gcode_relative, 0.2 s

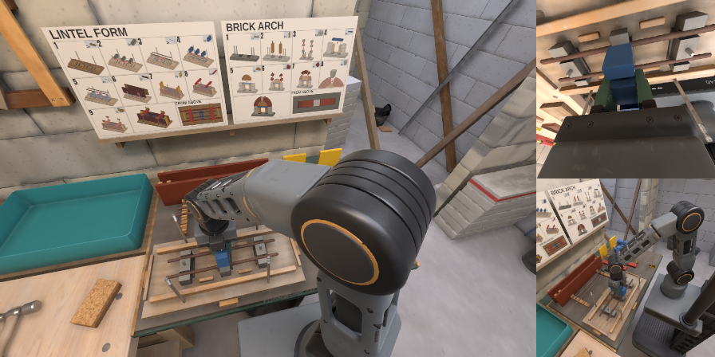R 341 212 136, 0 0 -100, 1 -100 0, 30. Base. Head -12 44. Camera 20 150 677, 70 -15 -69, -21 -98 0

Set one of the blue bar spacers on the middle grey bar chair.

G91 G1 X-0.2 Y1.3 Z-3.6 A-0.2 B-0.2 C0.3 S0.1
